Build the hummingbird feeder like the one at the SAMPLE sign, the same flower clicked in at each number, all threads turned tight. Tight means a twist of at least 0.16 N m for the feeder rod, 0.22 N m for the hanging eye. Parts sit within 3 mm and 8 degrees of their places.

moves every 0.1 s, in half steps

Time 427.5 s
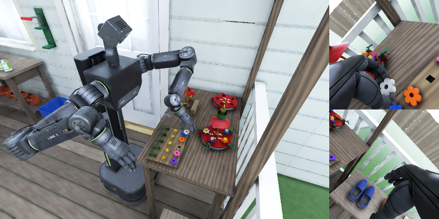C538 R465631342500600500595500468080t513490603i518589604m503590605r489590602l476588586e375619352 L534673422503600498412503547031t512483604i520440605m505439605r492466549l482466544e536594497

L571450604r500499499l500499499e501466630
L571452604
L573458606e491504638
L574466609e484522638
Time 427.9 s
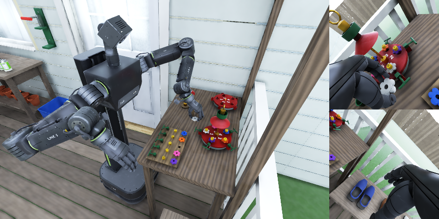C538 R464631342500600500595500468080t513490603i518589604m503590605r489590602l476588586e375619352 L547664440503600498412503547031t512483604i520440605m505439605r492465548l482465543e536590521

L575480611r499499499e478542637
L575492611e470548623
L577500611e465558616
L577506611502502500500e460548598
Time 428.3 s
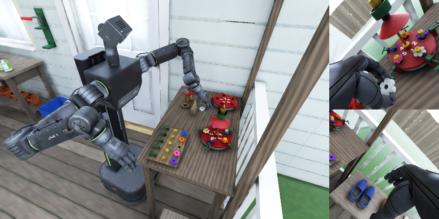C538 R465631342500600500595500468080t513490603i518589604m503590605r489590602l476588586e375619352 L561662460502600498412503547031t512483604i520440605m505439605r491464547l482465543e531598545

L577508613
L575508611
L574506609
L574506609
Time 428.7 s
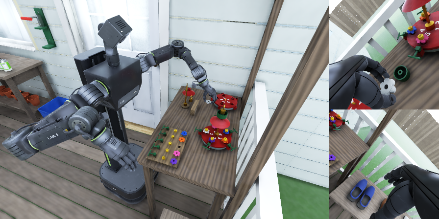C538 R465631342500600500595500468080t513490603i518589604m503590605r489590602l476588586e375619352 L575663480502600499413502548031t512483604i520440605m505439605r491464547l482465543e523605559

L575508611
L575508611
L575506611
L574506609
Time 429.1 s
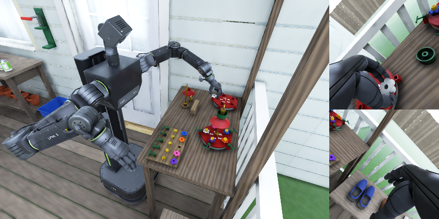C538 R465631342500600500595500468080t513490603i518589604m503590605r489590602l476588586e375619352 L589665500502600499412502548031t512483604i520440605m505439605r491464547l482465543e517609566

L564514593
L545530567
L526532537501502498500
L510522516
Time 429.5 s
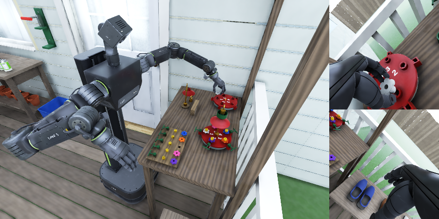C538 R465631342500600500595500468080t513490603i518589604m503590605r489590602l476588586e375619352 L599669513502600499413502549031t512483604i520440605m505439605r491464547l482465543e517611566

hold
Lt500489498
hold
hold
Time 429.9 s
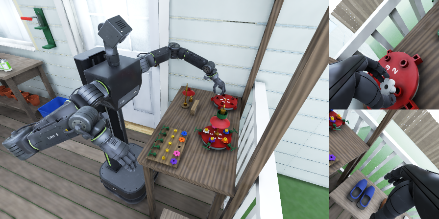C538 R465631342500600500595500468080t513490603i518589604m503590605r489590602l476588586e375619352 L599670514503600499413503549031t512483604i520440605m505439605r491464547l482465543e517611566

L498498500
hold
L496496501
hold
hold
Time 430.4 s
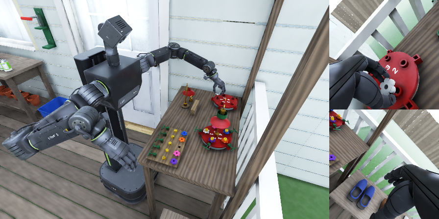C538 R465631342500600500595500468080t513490603i518589604m503590605r489590602l476588586e375619352 L599670514503600499413503549031t512483604i520440605m505439605r491464547l482465543e517611566

hold
L500514498499500502500
L501528496499500506500
L501530498
L500522500
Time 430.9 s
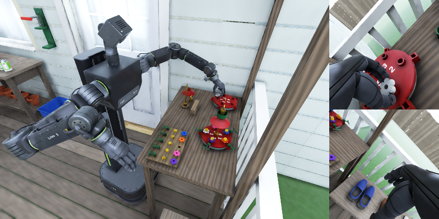C538 R465631342500600500595500468080t513490603i518589604m503590605r489590602l476588586e375619352 L599674513500600499413501549031t512483604i520440605m505439605r491464547l482465543e519611565

L498516500
L498512500
L498508500
hold
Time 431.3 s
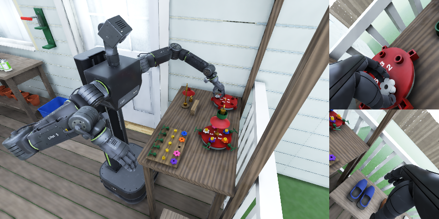C538 R465631342500600500595500468080t513490603i518589604m503590605r489590602l476588586e375619352 L599677513500600499413500549031t512483604i520440605m505439605r491464547l482465543e519612564

L498498500
hold
L498494500
L498496500
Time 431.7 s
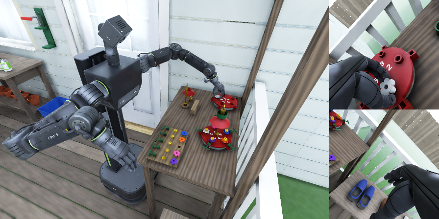C538 R465631342500600500595500468080t513490603i518589604m503590605r489590602l476588586e375619352 L599677513500600499413501549031t512483604i520440605m505439605r491464547l482465543e519612564

hold
hold
Lt500495499i499503499m500503499
Lt501500500i500501500m500501500
Lt500501500i500499500m500499500
